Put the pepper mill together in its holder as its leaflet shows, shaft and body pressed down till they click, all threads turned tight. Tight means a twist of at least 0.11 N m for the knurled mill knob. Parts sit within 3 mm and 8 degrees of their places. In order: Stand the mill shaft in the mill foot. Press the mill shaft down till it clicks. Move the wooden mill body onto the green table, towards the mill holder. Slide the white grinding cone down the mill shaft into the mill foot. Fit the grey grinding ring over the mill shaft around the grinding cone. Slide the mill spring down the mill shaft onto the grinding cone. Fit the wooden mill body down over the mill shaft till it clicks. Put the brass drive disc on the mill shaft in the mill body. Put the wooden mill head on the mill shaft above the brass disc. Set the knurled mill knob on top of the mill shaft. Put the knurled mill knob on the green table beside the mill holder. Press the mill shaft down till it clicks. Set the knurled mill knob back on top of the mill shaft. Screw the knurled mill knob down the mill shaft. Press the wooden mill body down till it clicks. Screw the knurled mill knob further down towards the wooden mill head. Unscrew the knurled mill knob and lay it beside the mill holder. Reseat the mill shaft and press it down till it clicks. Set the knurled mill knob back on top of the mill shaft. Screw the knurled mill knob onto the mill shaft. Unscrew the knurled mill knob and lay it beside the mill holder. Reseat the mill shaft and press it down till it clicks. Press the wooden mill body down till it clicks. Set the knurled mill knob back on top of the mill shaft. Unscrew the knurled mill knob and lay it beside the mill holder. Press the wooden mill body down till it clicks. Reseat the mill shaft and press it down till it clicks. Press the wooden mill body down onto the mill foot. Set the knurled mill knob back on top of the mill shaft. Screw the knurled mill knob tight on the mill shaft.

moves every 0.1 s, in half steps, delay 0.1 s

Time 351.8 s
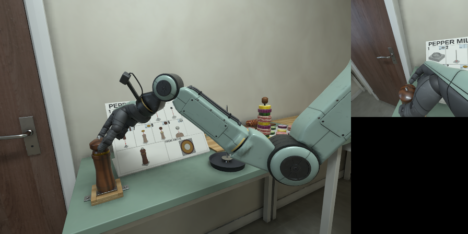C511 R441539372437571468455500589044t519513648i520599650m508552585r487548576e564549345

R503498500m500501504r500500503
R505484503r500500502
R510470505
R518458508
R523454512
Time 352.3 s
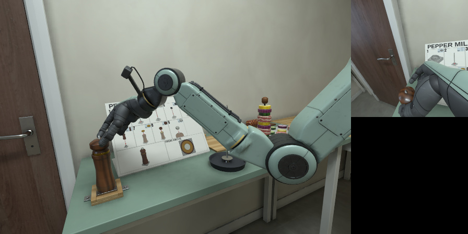C511 R444533373437570468455500589045t519513648i520600650m508553589r487548580e563548346

R525456513
R522464510
R516474507
R511484507
R505492503
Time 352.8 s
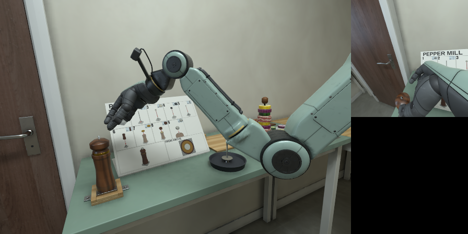C511 R449525376437570468455500589045t519513648i520600650m508553589r487548580e561546349

hold
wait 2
Rt500497501i501504501m499500505
Rt500489501i504512501m498502524
Rt500481500i506519500m498527549
Rt500480499i508516500m500564553
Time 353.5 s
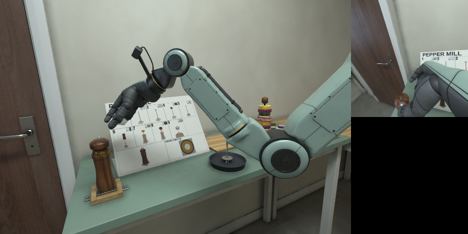C511 R449524376437571468455500589055t519506649i522608651m507552605r487548580e561546349

Rt500485498i503513498m502562534
Ri505507498m502546510
Ri503504499m501520500
hold
hold
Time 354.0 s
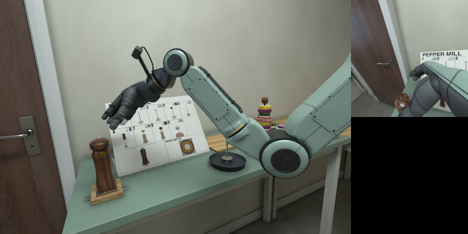C511 R449524376437571468455500589115t519488647i530626649m508625650r487548580e561546349

hold
R510496521503496497500t500506501i500498501m500498500
R522494544505492493500t500510501i500495501m500495500
R533490566505490490500t500512501i500492501m500491500
R545488580505490490500t500511500i500490500m500490500
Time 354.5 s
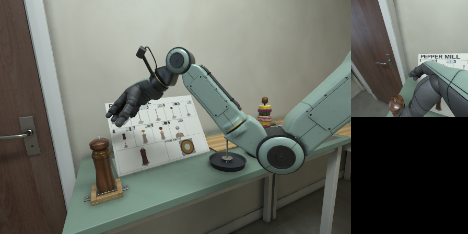C511 R453524382441573467451500587108t519495649i530621650m508622650r487548580e561545352

R560490586505490490500t500511500i500490500m500489500
R573490585507492489500t500511500i500490500m500489500
R583490579506496492500t500511500i500490500m500489500
R589494574505502493500t500511500i500490500m500489500
R596498566502506493500t500511500i500490500m500489500
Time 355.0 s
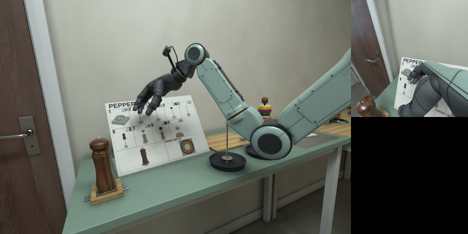C511 R475521408449580469446499584070t519514649i530603650m508603650r487548580e568544368

R600500559502508496500t500510500i500490500m500489500
R605502552500510497500t500508500i500489500m500489500
R608504547500514497500t500506500i500489500m500490500
R610504540500518500500t500501500i500495500m500495500
R612504536500518500500t500502500i500496500m500496500
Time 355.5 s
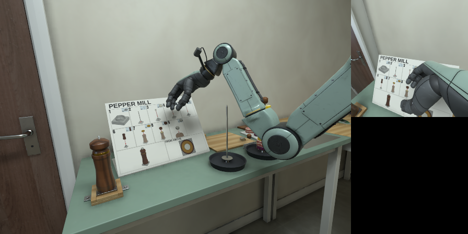C511 R501521421448581475455499589044t519525649i530588650m508588650r487548580e579548374

R614506532497518500500
R614508532498520501500t501507499i500495499m500496499r500501497
R612510533500518500500t500501500i500499500m501500500r500501500
R609510535499516498500m500501500r500500501
R609512541499512498500
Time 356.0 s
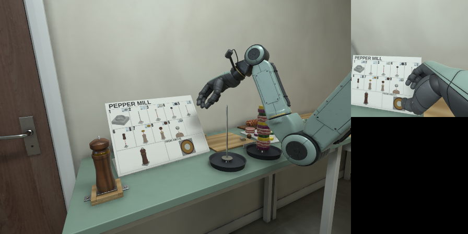C511 R533523431443580484471499596037t520529648i530585650m508585649r487549579e596554374

R607512545500510497500
R605514549500506494500
R602516555502500493500
R596518563503494492500
R587520571505486488500
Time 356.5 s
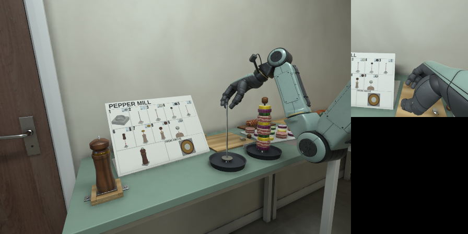C511 R565528447446583487475498597040t519527649i530585650m508586650r487548580e614555379

R575524575505478485500
R561530574507470481500
R546534563510466481500
R533538548513466484500
R524540535514466485500
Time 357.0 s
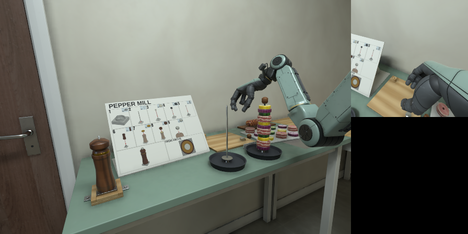C511 R581537465464591481448497585040t519527649i530585650m508586650r487548580e621547391

R518542524514466485500
R511544516515466484500
R508544512517466486500
R505546506515464487500
R503546503515464487500
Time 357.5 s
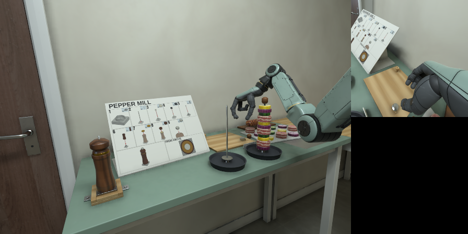C511 R586550470483597485421496562040t519527649i530585650m508586650r487548580e622545393

R500546500516466489500
R499546496515466490500
R499544493513468491500
R498540494513472491500
R498532494509478492500
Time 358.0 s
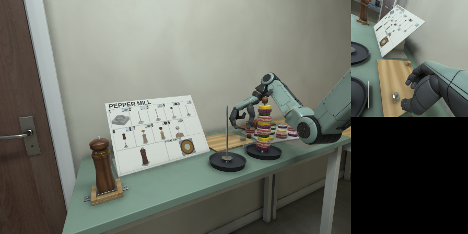C511 R586561470495600494407497536040t519527649i530585650m508586650r487548580e620546392

R498526494508482493500
R498518494506486495500
R499512496503490497500
hold
hold
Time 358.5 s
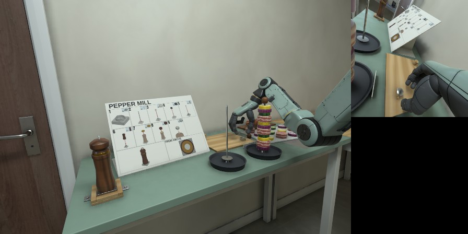C511 R586567468500600500402500522040t519527649i530585650m508586650r487548580e619548390

hold
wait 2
R499500498498506501500
R497502497494514502500
R499504496490518503500
R499504493488520505500
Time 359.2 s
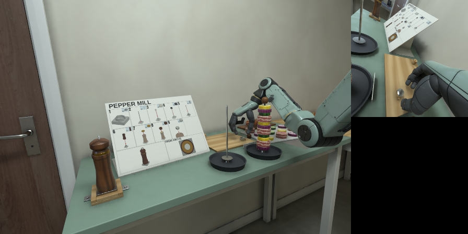C511 R585567468498600495405500531040t519527649i530585650m508586650r487548580e619548389

R499504493487520506500
R499504493487522506500
R500504494488522505500
R500506494490520503500
R499516496493514504500
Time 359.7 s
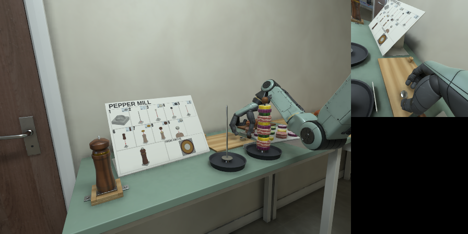C511 R585569466491598485413500550040t519527649i530585650m508586650r487548580e620550386

R499528496494510502500
R500528497
R500522500498502501500
R500512500
hold
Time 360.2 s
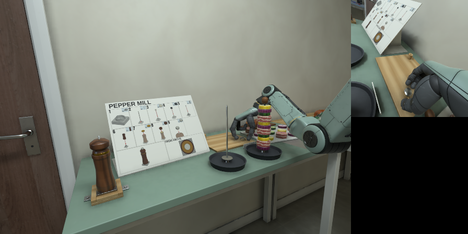C511 R585574465488598482416500554040t519527649i530585650m508585649r487548580e621552384

hold
Rt500502500i500497500m500500501
Rt500505500i500494500m500496501
Ri500494500
Rt500504500i500494499m500496500
Rt500504500i500494500m500495500
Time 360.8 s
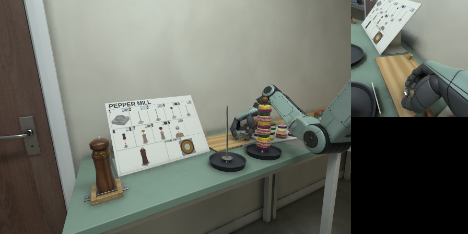C511 R585574465488598483416499554031t520532649i530579650m508583650r487548580e621552384

Rt500504500i500494500m500495500
Rt500504500
Rt500504500i500494500m500495500
Rt500499500i500499500
Rm500496501
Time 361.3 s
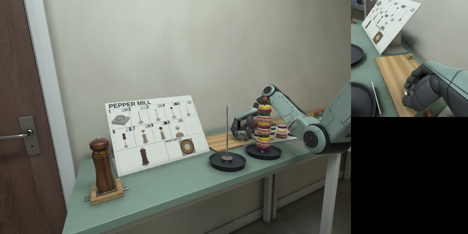C511 R585574465488598483416499554021t520535649i531573651m508577649r487548580e621552384

Rm500496500
Rm500496501
Rm500495500
Rm500495500
Rm500495500
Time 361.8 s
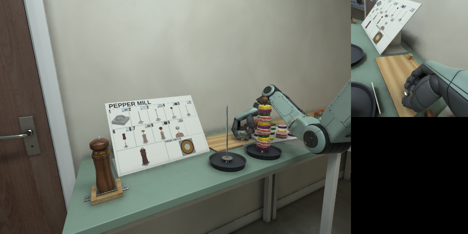C511 R585574465488598483416499554021t520533649i531573650m509573650r487548580e621552384

Rt500506499i500497499m499499499r500500499
Rt500512497i500494498m499497498r500500497
Rt501515496i499493498m499496498r500500496
R502502499m500495498
R502486499t501512497r500500496
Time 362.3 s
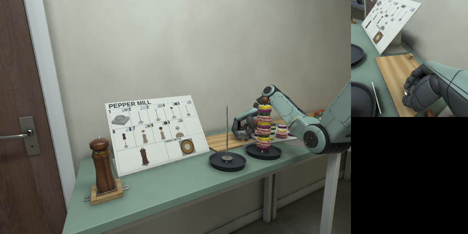C511 R585574465488598483416500554017t520536648i531572650m508572649r487548577e621552384

R503468500500502500500i499493498m500494498
R507454502500508503500t500507499i499495499m500496499r500500497
R514452501495514507500r500501497
R522454505493522511500t501508498r500501497
R526458506493528514500r500501497
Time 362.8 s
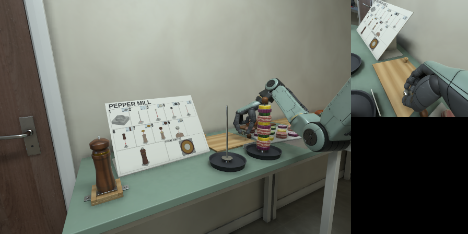C511 R587564465483597482421498561018t519535649i531572650m508572650r487549572e622551385

R528460505493530516500r500501497
R528460505493530516500
R528460505492532515500
R528460505492532515500r500502498
R527462503495532515500
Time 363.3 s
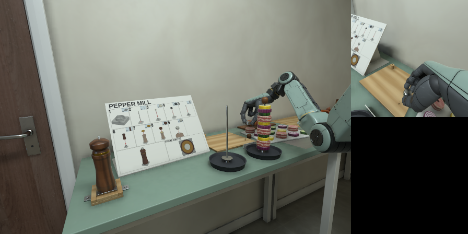C511 R594552467464592483443493582017t520535648i531572650m508572650r487550569e627552384

R527462501495532515500
R521460500492530515500t501509498i499495498
R511456498492530515500
R489452491492532515500
R466448479492530515500t501511497
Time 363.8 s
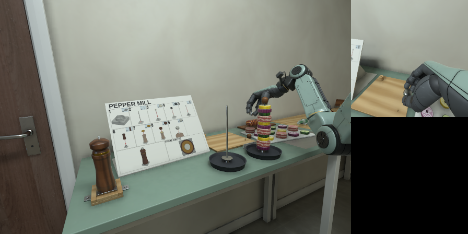C511 R598540468447584491472492596017t519535648i530572650m508572650r487552567e630553381

R437450470493524511500t501512497i499494498m500495498
R419456464495516507500
R411462463497510505500i499493498
R406468464m499495498
R405472463
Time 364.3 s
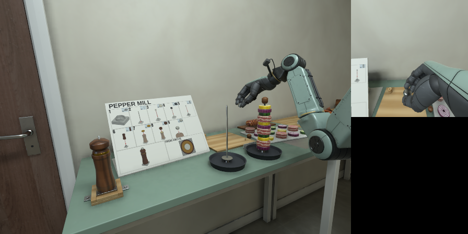C511 R578528459439579498490495599017t520536648i531572650m509572650r487552567e622555379

R405476463
R403478464499498498500
R404480464499496498500
R404482464500494497500
R402484463500492497500
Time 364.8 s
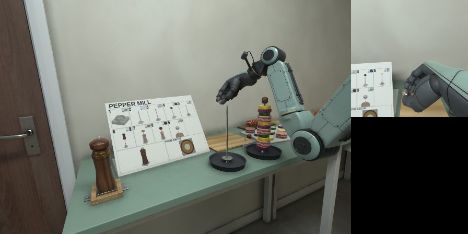C511 R549521448440580496488496599017t519536648i531571650m508572650r487552567e604553379

R401482464500492497500
R402484465500492497500
R404486464502492496500
R402486463502492496500
R402488463502490496500
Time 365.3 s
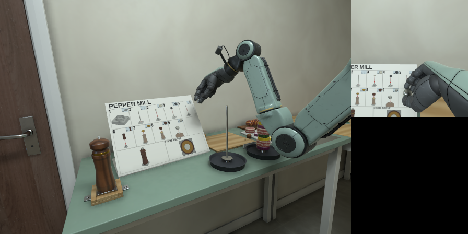C511 R524518438444582492481496598017t519536648i531571650m508572650r487552567e591550379

R401488464502490496500
R402488465502490496500
R402488465502490496500
R401488464502490496500
R408490466502490496500
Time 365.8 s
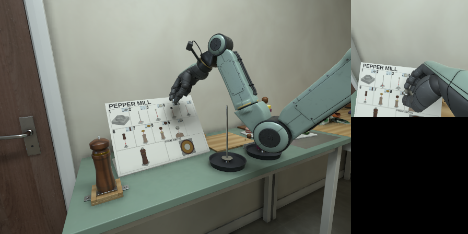C511 R496515428449585488471496596017t519536648i531571650m508572650r487552567e573543376

R446494480502494499500
R485496495
hold
Rt500508498i499495498m500497498
hold
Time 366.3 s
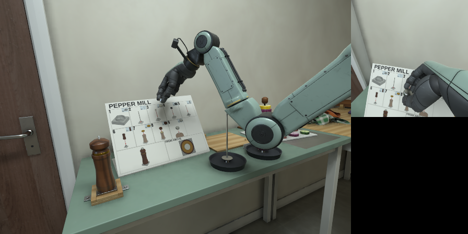C511 R487513424450586487468496595017t519536648i531571650m508571650r487552567e566539374

Rm500497499
R477498491502498499500
R438492477502492496500
R408488466500488494500
R397488462502488496500
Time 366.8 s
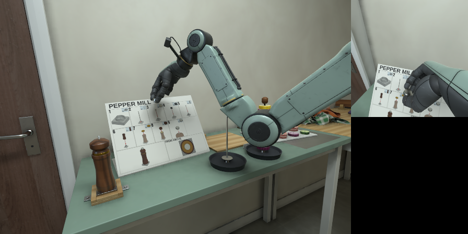C511 R475512420453587484463497593017t519535648i530571650m508572650r487552567e559534372

R399486462503486495500t501510498i499494498m500495498
R402484463503486495500t502511497
R402482463503486495500t502512497i499493498
R402482463505484496500m500495498
R401482461505482496500
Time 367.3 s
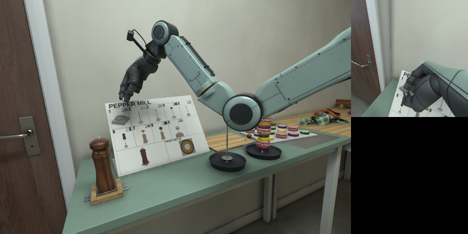C511 R447508409462590481450497586017t519536648i531571650m508572650r487552567e543519368

R402480460505480496500
R408476463505480496500
R419476467505478496500
R427476467505478496500
R440474473505476496500
